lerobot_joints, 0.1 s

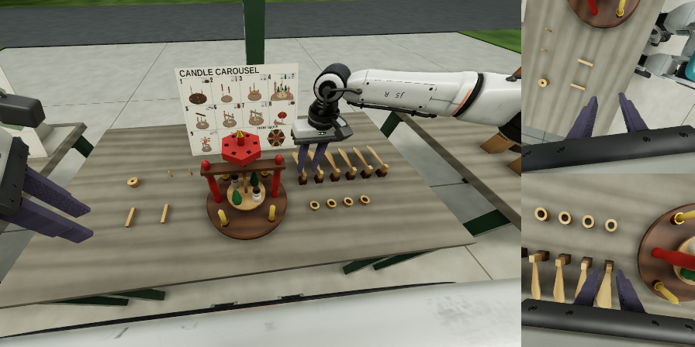R joints 93 38 -100 93 -86 83 -128, 489 -190 76, -3 0 -100, -3 100 0, 34. L joints 120 77 -98 134 -70 101 -2, 300 299 206, 0 0 -100, -87 -50 0, 45. Torso joints 297. Base. Head -6 52. Camera 145 -7 499, 62 -6 -78, -10 -100 0
{"right_j1.pos": 93.5, "right_j2.pos": 38.4, "right_j3.pos": -99.6, "right_j4.pos": 92.6, "right_j5.pos": -86.2, "right_j6.pos": 83.4, "right_j7.pos": -127.9, "right_grip.pos": 27, "left_j1.pos": 120.1, "left_j2.pos": 76.9, "left_j3.pos": -98.4, "left_j4.pos": 133.7, "left_j5.pos": -70.4, "left_j6.pos": 100.5, "left_j7.pos": -1.8, "left_grip.pos": 35, "t1.pos": 296.9, "forward.pos": 0.0, "left.pos": 0.0, "turn_left.pos": 0.0, "pan.pos": -5.6, "tilt.pos": 51.6}

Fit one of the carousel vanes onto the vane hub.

{"right_j1.pos": 92.5, "right_j2.pos": 38.3, "right_j3.pos": -100.0, "right_j4.pos": 92.7, "right_j5.pos": -87.1, "right_j6.pos": 82.3, "right_j7.pos": -127.4, "right_grip.pos": 27, "left_j1.pos": 120.1, "left_j2.pos": 76.8, "left_j3.pos": -98.4, "left_j4.pos": 133.6, "left_j5.pos": -70.4, "left_j6.pos": 100.5, "left_j7.pos": -1.7, "left_grip.pos": 35, "t1.pos": 296.9, "forward.pos": 0.0, "left.pos": 0.0, "turn_left.pos": 0.0, "pan.pos": -5.6, "tilt.pos": 51.5}
